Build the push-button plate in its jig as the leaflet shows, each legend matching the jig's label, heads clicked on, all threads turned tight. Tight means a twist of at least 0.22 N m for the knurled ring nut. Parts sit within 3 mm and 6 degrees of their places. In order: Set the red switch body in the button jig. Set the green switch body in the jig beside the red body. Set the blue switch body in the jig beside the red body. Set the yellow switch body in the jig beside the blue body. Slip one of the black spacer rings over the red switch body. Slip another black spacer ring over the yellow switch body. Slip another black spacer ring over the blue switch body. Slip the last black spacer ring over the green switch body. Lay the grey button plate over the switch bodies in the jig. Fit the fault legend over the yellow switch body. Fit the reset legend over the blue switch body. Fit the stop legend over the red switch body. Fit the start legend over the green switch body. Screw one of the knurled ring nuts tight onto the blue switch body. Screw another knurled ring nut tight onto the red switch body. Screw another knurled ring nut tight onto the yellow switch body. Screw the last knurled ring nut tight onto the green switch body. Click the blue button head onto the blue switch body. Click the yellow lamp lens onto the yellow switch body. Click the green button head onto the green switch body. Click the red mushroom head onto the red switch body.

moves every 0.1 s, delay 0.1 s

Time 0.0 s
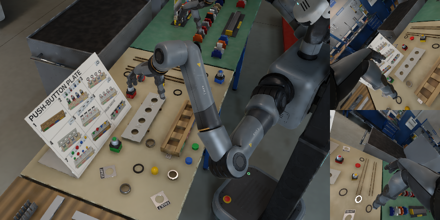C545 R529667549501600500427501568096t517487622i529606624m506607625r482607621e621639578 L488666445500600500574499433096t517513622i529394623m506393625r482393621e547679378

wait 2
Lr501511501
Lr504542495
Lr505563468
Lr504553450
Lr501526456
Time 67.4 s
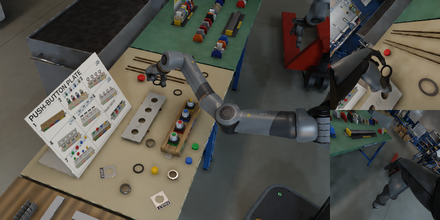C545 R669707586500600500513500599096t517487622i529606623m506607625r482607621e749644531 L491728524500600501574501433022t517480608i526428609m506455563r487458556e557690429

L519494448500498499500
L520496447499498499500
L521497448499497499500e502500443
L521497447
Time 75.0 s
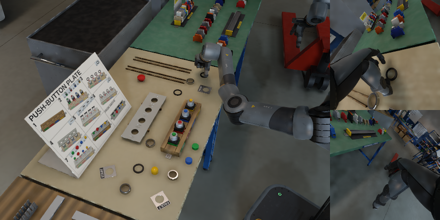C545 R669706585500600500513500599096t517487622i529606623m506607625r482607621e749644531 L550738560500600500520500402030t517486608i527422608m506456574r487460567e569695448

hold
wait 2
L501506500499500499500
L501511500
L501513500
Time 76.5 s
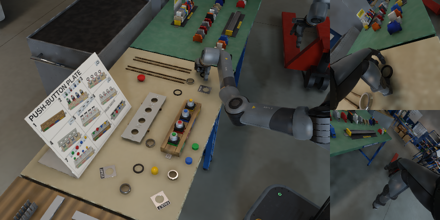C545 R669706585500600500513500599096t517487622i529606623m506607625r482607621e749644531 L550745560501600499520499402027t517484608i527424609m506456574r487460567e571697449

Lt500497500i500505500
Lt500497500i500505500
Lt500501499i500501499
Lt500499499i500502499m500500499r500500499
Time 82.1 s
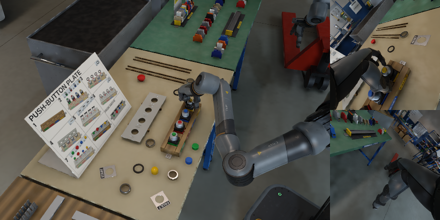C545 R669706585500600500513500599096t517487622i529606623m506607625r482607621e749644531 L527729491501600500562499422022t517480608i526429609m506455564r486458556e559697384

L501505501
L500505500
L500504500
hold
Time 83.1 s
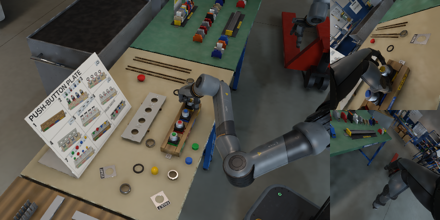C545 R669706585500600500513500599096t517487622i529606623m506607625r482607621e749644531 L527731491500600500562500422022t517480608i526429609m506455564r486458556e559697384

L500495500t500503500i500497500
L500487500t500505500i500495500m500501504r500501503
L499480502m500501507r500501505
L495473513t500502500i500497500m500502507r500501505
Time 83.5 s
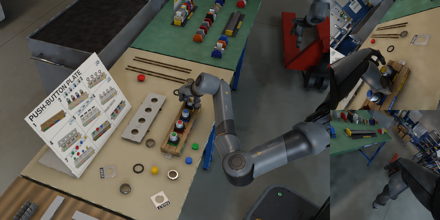C545 R669706585500600500513500599096t517487622i529606623m506607625r482607621e749644531 L527729491501600500563499422027t517483608i527425609m506455564r487458557e559697385

L490472527500501501500m500500506r500501506
L485484544500502501500m500500505r500501505
L481499555500502500500r500501504
L480512558500502500500r500500503
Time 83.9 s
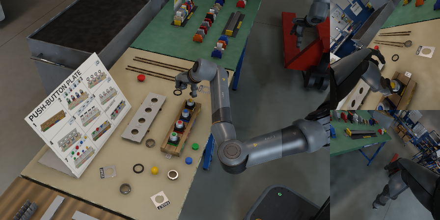C545 R669706585500600500513500599096t517487622i529606623m506607625r482607621e749644532 L523719502500600500562500421030t517485608i527422609m506457573r487460564e555694397

L482522553500502501500
L487533537500502501500
L492539520
L496533508501501501500e504508506
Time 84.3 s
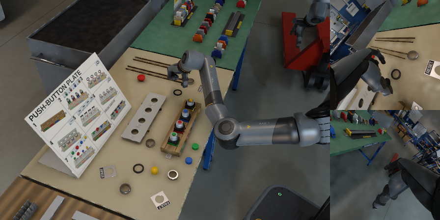C545 R669707586500600500513500599096t517487622i529606623m506607625r482607621e749644531 L516728524501600499559498419030t517485608i527422609m506456574r487460567e556695420

L499523501e502506499
L500511499
L501506500
L500502500
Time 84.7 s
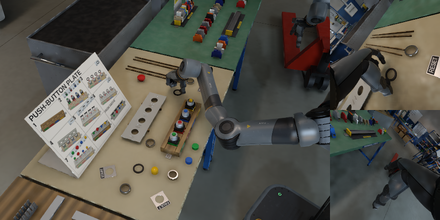C545 R669706585500600500513500599096t517487622i529606623m506607625r482607621e749644531 L515738526500600499558499419030t517485608i527422609m506456574r487460567e558698421

hold
hold
hold
L500504499
L501509498501500500500
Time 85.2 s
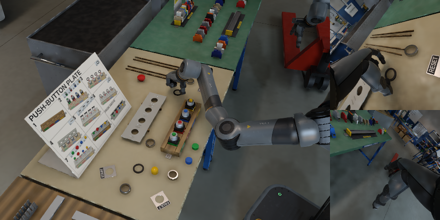C545 R669706585500600500513500599096t517487622i529606623m506607625r482607621e749644532 L515739526500600499558499419030t517485608i527422609m506456574r487460567e558698421

L501512499
L500511499
L500509500
L500507500
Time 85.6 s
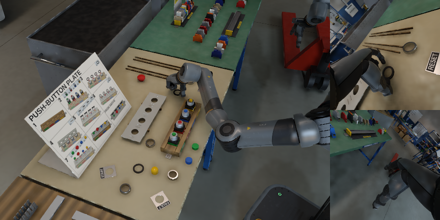C545 R669706585500600500513500599096t517487622i529606623m506607625r482607621e749644531 L515743525500600500558500419030t517485608i527422609m506456574r487460567e559700420

L500504500
hold
hold
Lt500495499i500505500
Lt500495500
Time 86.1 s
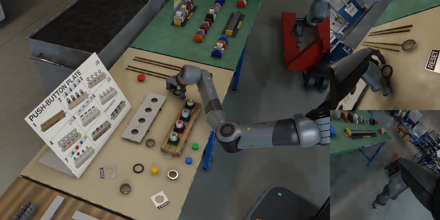C545 R669706585500600500513500599096t517487622i529606623m506607625r482607621e749644531 L515745525500600500558500419030t517485608i527422609m506456574r487460567e559701420

hold
Lt500496500i500505500
Li500505500
Lt500501500i500500501
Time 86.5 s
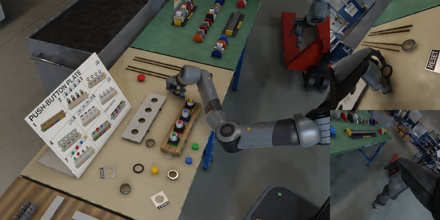C545 R669706585500600500513500599096t517487622i529606623m506607625r482607621e749644531 L515745525500600500558500419022t517481608i526427609m506456574r487460567e559701420

Lt500500499i500501499m500500499r500500499
Lt501498499i500502499m500500497r500500497
hold
Lt501496500i500504499m500500497r500500497
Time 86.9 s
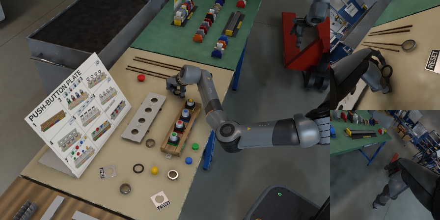C545 R669706585500600500513500599096t517487622i529606623m506607625r482607621e749644531 L515745525500600500558500419022t517481607i526429608m506456573r487459566e559701420

Lm500500497r500500497
Lt500496499i500505499m500500497r500500497
Lt500495499i500506499m500500497r500500497
L500500500
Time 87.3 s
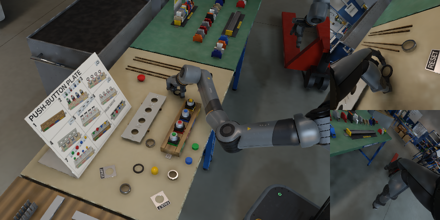C545 R669706585500600500513500599096t517487622i529606623m506607625r482607621e749644531 L515745525500600500558500419021t518480608i526428609m506456569r487459562e559701420

L500499500m500500497r500500497
L500495500
L500491500
L500486500m500499498r500499498
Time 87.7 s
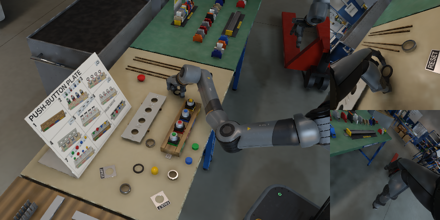C545 R669706585500600500513500599096t517487622i529606623m506607625r482607621e749644531 L515744525500600500558500419021t517480608i526429609m506456566r487459559e559701420

L500482499
L500474496500498500500
L501464489500495500500m500499499r500498499
L504461475500493500500
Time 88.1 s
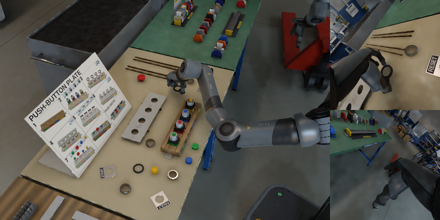C545 R669706585500600500513500599096t517487622i529606623m506607625r482607621e749644531 L515738525500600500559500419021t517480608i526429609m506455564r487459557e558698420

L505467458500492500500
L506477447500492499500e495493452
L507483441499491499500
L507488439499491499500
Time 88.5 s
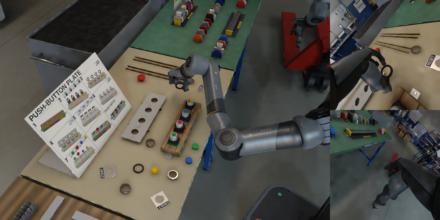C545 R669706586500600499513500599096t517487622i529606623m506607625r482607621e749644531 L517722509500600501568501427022t517480608i526429609m506455564r486457556e555695405

L508490439499491499500
L508495445499492499500
L506505452499493499500
L504514466500494499500
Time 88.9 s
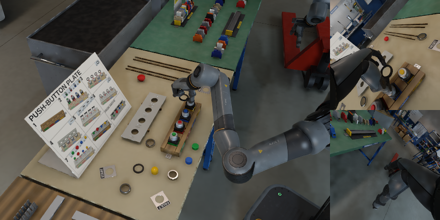C545 R669706585500600500513500599096t517487622i529606623m506607625r482607621e749644532 L520717484499600501577501436022t517480608i526429609m506455564r486457556e558691382

L502517483500496499500
L500513496
L500508501
L500504501499500500500
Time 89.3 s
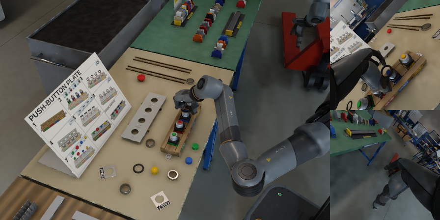C545 R669706585500600500513500599096t517487622i529606623m506607625r482607621e749644532 L522723475500600501581500441022t517480608i526429609m506455564r486457556e562691373

hold
hold
hold
hold
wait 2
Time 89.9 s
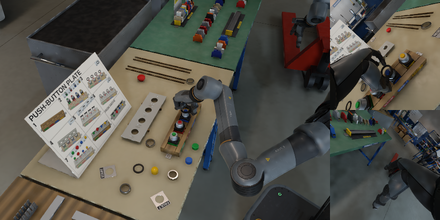C545 R669706585500600500513500599096t517487622i529606623m506607625r482607621e749644531 L521724475500600500580500441022t517480608i526429609m506455564r486457556e562691373

L500502499
L500503499
L500504500
L500504500
L500503500
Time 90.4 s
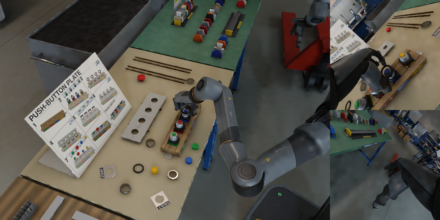C545 R669706585500600500513500599096t517487622i529606623m506607625r482607621e749644531 L521725475500600500580500441022t517480608i526429609m506455564r486457556e562692373

L499503500
L499502499
L499503499
L500504499
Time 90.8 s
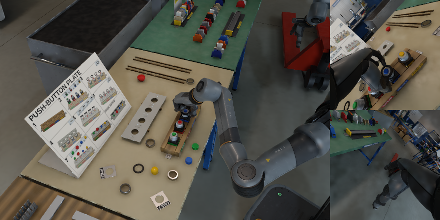C545 R669706585500600500513500599096t517487622i529606623m506607625r482607621e749644531 L521726475500600500580500441022t517480608i526429609m506455564r486457556e562692373

L500505499
L500505500
L500506500
L500506500
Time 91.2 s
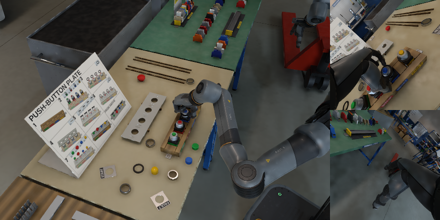C545 R669706585500600500513500599096t517487622i529606623m506607625r482607621e749644531 L521728474500600500580500441022t517480608i526429609m506455564r486457556e563693372

L500506500
L500505500
L500504500
L500503500
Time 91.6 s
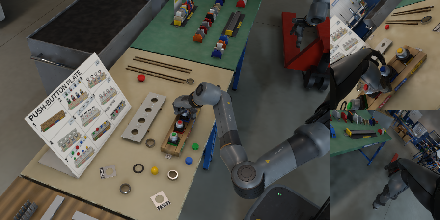C545 R669706585500600500513500599096t517487622i529606623m506607625r482607621e749644531 L521731474500600500580500441022t517480608i526429609m506455564r486457556e563694372

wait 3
L501501500t501498500i500503499
Lt500499500i500501500
L500500500t500501500i500499500
L500499500t500502500i500498500
L500497500t500503500i500497500
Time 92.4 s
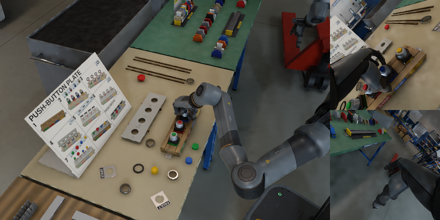C545 R669706585500600500513500599096t517487622i529606623m506607625r482607621e749644531 L521731475500600500581500441022t517480608i526429609m506455564r486457556e563694372

L500494500t500504500i500495500m500501502r500501502
L500487500t500504500i500495500m500501505r500502505
L498480498m500500506r500503506
L492474489m500500506r500502507
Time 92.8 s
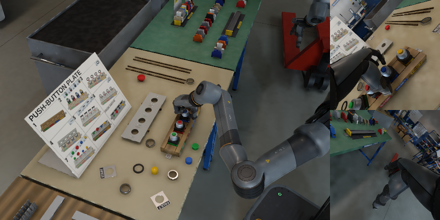C545 R669706585500600500513500599096t517487622i529606623m506607625r482607621e749644531 L521729475500600500581500441027t517484608i527425609m506455565r486457557e563693372

L483471478500501500500m500500505r500501505e502476485
L473480465500502499500m500501505r500500504
L465492456500502499500
L461501451500502500500
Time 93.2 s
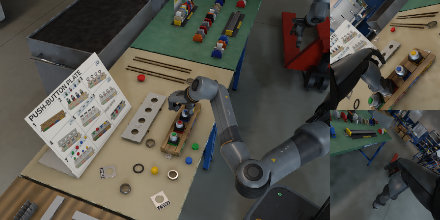C545 R669707586500600500513500599096t517487622i529606623m506607625r482607621e749644531 L516718468500600500580500440030t517486608i527422609m506456572r487460565e564685366

L460504451
L461505451500502500500
L461504451
L461504452499502500500
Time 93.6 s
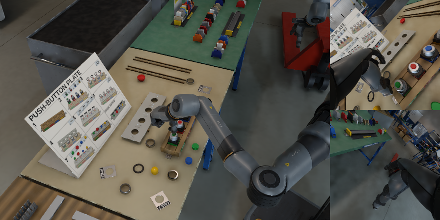C545 R669706585500600500513500599096t517487622i529606623m506607625r482607621e749644531 L498719445501600500578499437030t517486608i527422609m506456575r487460566e570678357

L461506452499502500500
L463512453500502501500
L466519457500502501500
L476530469
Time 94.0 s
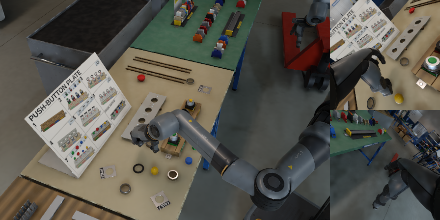C545 R669706585500600500513500599096t517487622i529606623m506607625r482607621e749644531 L481721424501600500576500435030t517486608i527422609m506456575r487460566e571680356

L486537483499501500500
L494532494
L499520499499501501500
L501510501
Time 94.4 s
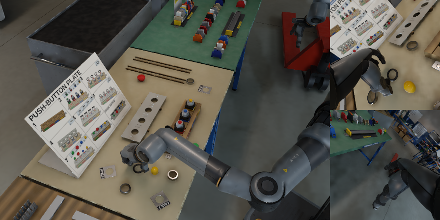C545 R669706585500600500513500599096t517487622i529606623m506607625r482607621e749644531 L474735414502600500574499433030t517486608i527422609m506456575r487460566e571687358

L501504500
hold
L500500500
hold
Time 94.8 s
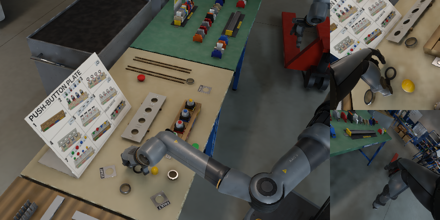C545 R669706585500600500513500599096t517487622i529606623m506607625r482607621e749644531 L474738414501600499574499433030t517486608i527422609m506456575r487460566e571688358

hold
L500504502
L499509503
L499512502
L500511500
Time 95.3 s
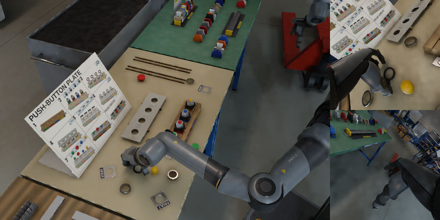C545 R669706585500600500513500599096t517487622i529606623m506607625r482607621e749644531 L474740415501600499574499433030t517486608i527422609m506456575r487460566e570689359

L500509499
L500507500
L500504501
L500502500
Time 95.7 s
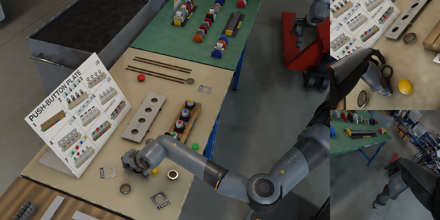C545 R669706585500600500513500599096t517487622i529606623m506607625r482607621e749644531 L474744415501600499574499433030t517486608i527422609m506456575r487460566e571691360

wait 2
L500501500t500495500i499505500
L500500500
hold
Lt500497500i499505500
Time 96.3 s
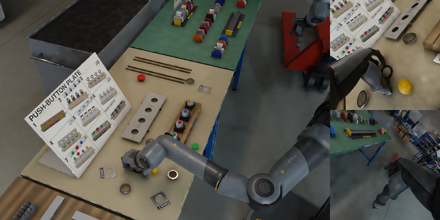C545 R669706585500600500513500599096t517487622i529606623m506607625r482607621e749644531 L474744415501600499574499433025t517482608i526426609m506456575r487460566e571691360

Lt500497500i499505500
Lt500500499i500501500
Lt501499499i500501499
Lt501498499i500502499m500500497r500500497
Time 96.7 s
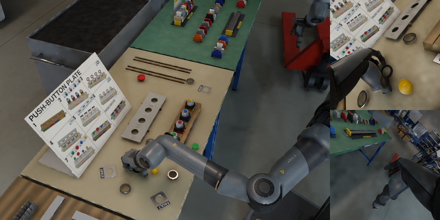C545 R669706585500600500513500599096t517487622i529606623m506607625r482607621e749644531 L474744415501600499574499433022t517481608i526429609m506456575r487460566e571691360

hold
Lt500496499i499504499m500500497r500500497
Lt500496499i499506498m500500497r500500497
L500499500t500495499m500500497r500500497
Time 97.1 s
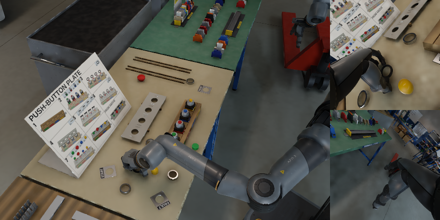C545 R669706585500600500513500599096t517487622i529606623m506607625r482607621e749644531 L474744415501600499574499433021t517480608i526429609m506456572r487460564e571691360

L500497500m500500497
L500493500m500500497r500500497
L501488500
L503481501m500500497r500499497
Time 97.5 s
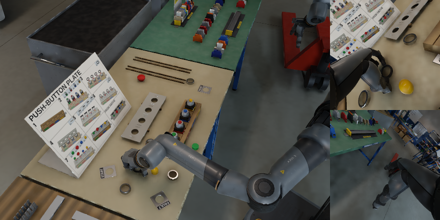C545 R669706585500600500513500599096t517487622i529606623m506607625r482607621e749644531 L474743415501600499574499433021t517480608i526429609m506456568r487460560e571690359

L507474505500499500500
L521471516500498499500e506481488
L535472527500497499500m500499498r500499499e510478484
L545477534500496500500
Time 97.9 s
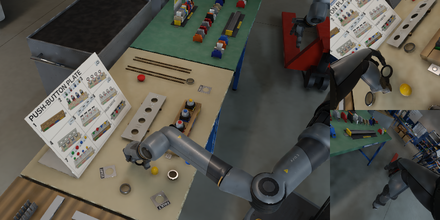C545 R669706585500600500513500599096t517487622i529606623m506607625r482607621e749644531 L478733418501600499575499434021t517480608i526429609m506456565r487459557e572685356

L548481537500496500500
L548484537500496499500
L545486535501496499500
L534493527501497499500
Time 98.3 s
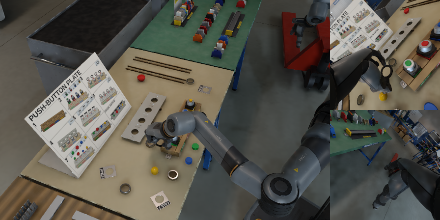C545 R669706585500600500513500599096t517487622i529606623m506607625r482607621e749644532 L495725432500600499578499438022t517480608i526429609m506455564r487458557e576678351

L522500517500498499500
L511503508
L503503502
hold
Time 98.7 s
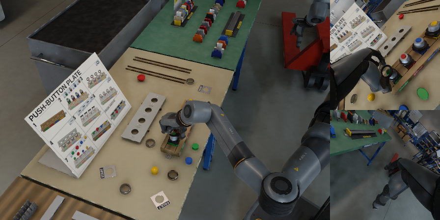C545 R669706585500600500513500599096t517487622i529606623m506607625r482607621e749644531 L509722442501600499581499441022t517480608i526429609m506455564r487458557e576678351

hold
hold
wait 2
L500501500
L499504501500500501500
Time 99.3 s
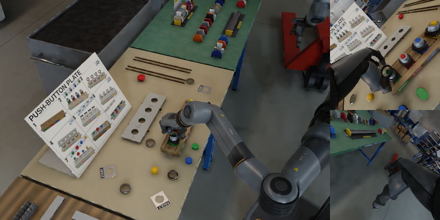C545 R669706585500600500513500599096t517487622i529606623m506607625r482607621e749644531 L509723442501600499581499441022t517480608i526429609m506455564r487458557e576678351

L499505501
L500505500
L500504500
L500503500
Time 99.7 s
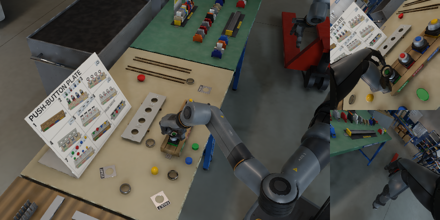C545 R669706585500600500513500599096t517487622i529606623m506607625r482607621e749644531 L508725443500600499581499441022t517480608i526429609m506455564r487458557e576679351

L500502500
L500503499
L500503499
L499504499
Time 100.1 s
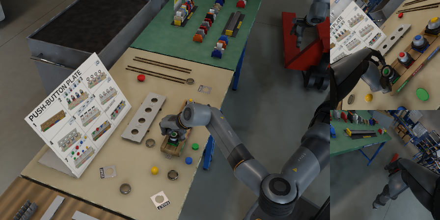C545 R669706585500600500513500599096t517487622i529606623m506607625r482607621e749644531 L508726443500600499581499441022t517480608i526429609m506455564r487458557e576679351

L499505499
L499505500
L500505500
L500505500
